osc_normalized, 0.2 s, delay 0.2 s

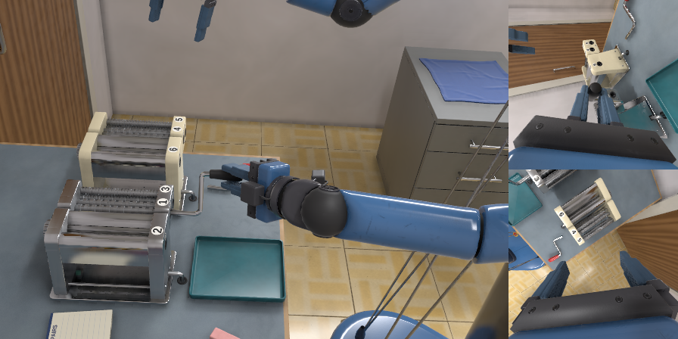R 677 -220 344, 21 12 -97, 95 -27 17, 94. L 519 51 194, 73 -61 -32, -5 41 -91, 21. Camera 426 798 828, 5 -77 -63, -99 -12 6

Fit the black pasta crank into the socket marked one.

[0.000, 0.000, 0.000, 0.000, 0.000, 0.000, -1.00, 0.020, 0.007, -0.001, 0.004, -0.007, -0.002, 1.00]
